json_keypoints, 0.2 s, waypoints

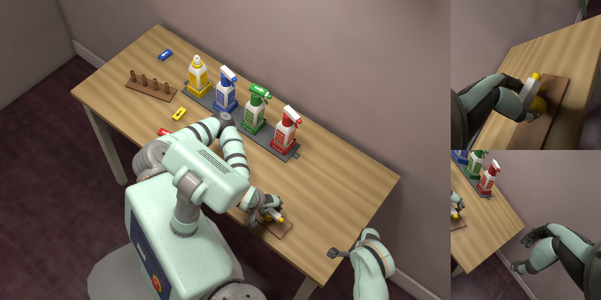R 428 -259 307, 0 0 -100, 87 50 0, 40, tips 12 13 105, 20 65 106, 6 66 105. L 369 22 48, 0 0 -100, -99 14 0, 31, tips 13 -17 105, 20 -60 106, 6 -61 106. Base. Camera -54 -401 1385, 27 45 -85, 86 -51 0
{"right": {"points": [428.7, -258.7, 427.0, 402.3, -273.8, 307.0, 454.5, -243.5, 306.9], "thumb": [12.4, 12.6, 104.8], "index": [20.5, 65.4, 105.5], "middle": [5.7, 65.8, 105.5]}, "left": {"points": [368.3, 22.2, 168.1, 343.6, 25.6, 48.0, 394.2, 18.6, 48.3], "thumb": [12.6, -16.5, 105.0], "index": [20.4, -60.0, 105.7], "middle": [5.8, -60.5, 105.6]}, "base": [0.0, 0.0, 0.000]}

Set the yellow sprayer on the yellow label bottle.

{"right": {"points": [428.6, -258.9, 426.8, 402.2, -273.9, 306.8, 454.5, -243.5, 306.8], "thumb": [12.5, 12.4, 104.8], "index": [20.4, 65.4, 105.5], "middle": [5.7, 65.9, 105.5]}, "left": {"points": [369.5, 21.7, 172.1, 351.9, 24.5, 52.2, 385.9, 19.7, 52.1], "thumb": [13.7, -32.7, 100.9], "index": [19.1, -51.5, 103.5], "middle": [4.7, -52.7, 102.5]}, "base": [-0.1, 0.0, 0.000]}
